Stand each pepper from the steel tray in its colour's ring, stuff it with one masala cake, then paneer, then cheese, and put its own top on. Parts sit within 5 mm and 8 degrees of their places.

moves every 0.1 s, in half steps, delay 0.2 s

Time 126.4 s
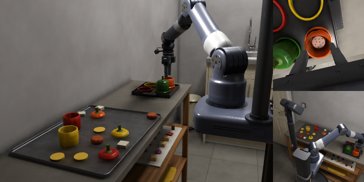C517 R548594647500600500538500592049e570494576

R470474407
R467488397
R469494396
R469498396
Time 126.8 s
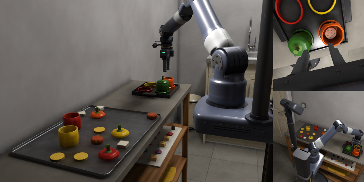C517 R543584633500600500538500592048e569482564

R467502397
R468504398
R467504397
R468504398
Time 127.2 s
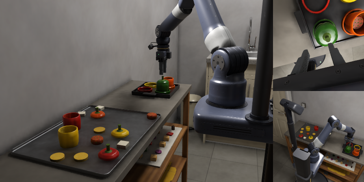C517 R536583611500600501538499592048e567473551

R467506397
R467508397
R470508400
R470508400
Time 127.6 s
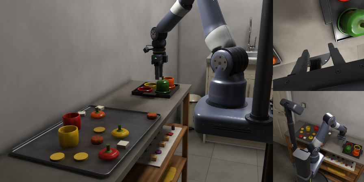C517 R528585588500600501538499592048e566467539

R466510398
R467512400
R470510400
R468510398
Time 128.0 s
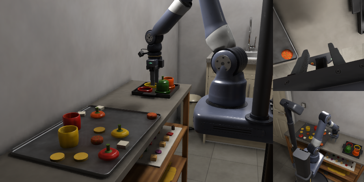C517 R521587566500600501538499592048e564464529

R467512397
R466514398
R467514400
R467514400498498501500
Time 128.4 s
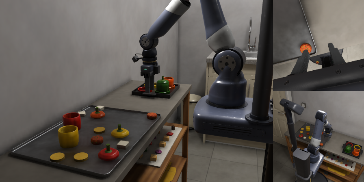C517 R514589544500600501538499592048e561463521

R467514400
R467516400
R467516400
R467516400499500498500
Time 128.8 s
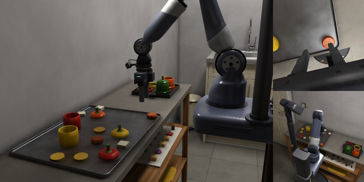C517 R506593522500600501538500593048e555465512

R464518399
R465520401
R466520402
R467520400
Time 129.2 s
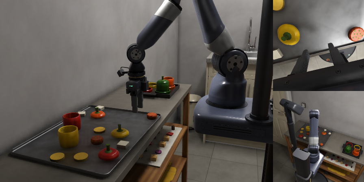C517 R499596499500600501538499593048e548468502

R468522401
R470524407
R471526413
R481526438
